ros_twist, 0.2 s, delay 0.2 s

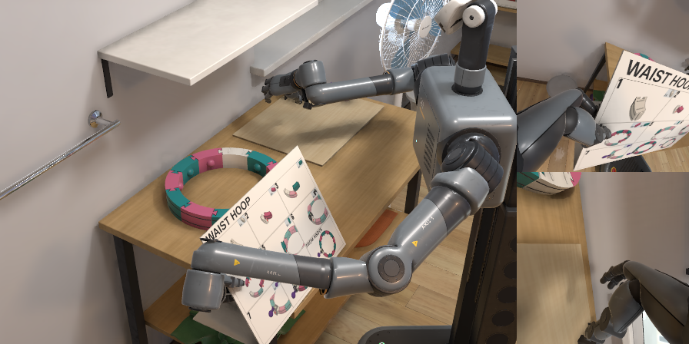R 449 -579 122, -12 -64 -76, 98 -21 2, 79, tips 16 -1 123, 28 94 125, 6 95 125, -17 94 121. L 580 301 148, -67 -55 -50, -74 44 51, 0, tips 17 -39 124, 24 -52 126, 6 -53 124, -13 -54 121. Camera 510 1409 1205, 1 -82 -57, -100 0 -2

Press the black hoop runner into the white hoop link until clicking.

right_twist: {linear: {x: -0.072, y: -0.216, z: -0.011}, angular: {x: 0.08, y: 0.00, z: -0.48}}
right_gripper: {position: 0.079}
right_thumb: {thumb_x: 0.000, thumb_y: 0.000, thumb_z: 0.000}
right_index: {index_x: 0.000, index_y: 0.000, index_z: 0.000}
right_middle: {middle_x: 0.000, middle_y: 0.000, middle_z: 0.000}
right_ring: {ring_x: 0.000, ring_y: 0.000, ring_z: 0.000}
left_twist: {linear: {x: 0.000, y: 0.000, z: 0.000}, angular: {x: 0.00, y: 0.00, z: 0.00}}
left_gripper: {position: 0.000}
left_thumb: {thumb_x: 0.000, thumb_y: 0.000, thumb_z: 0.000}
left_index: {index_x: 0.000, index_y: 0.000, index_z: 0.000}
left_middle: {middle_x: 0.000, middle_y: 0.000, middle_z: 0.000}
left_ring: {ring_x: 0.000, ring_y: 0.000, ring_z: 0.000}
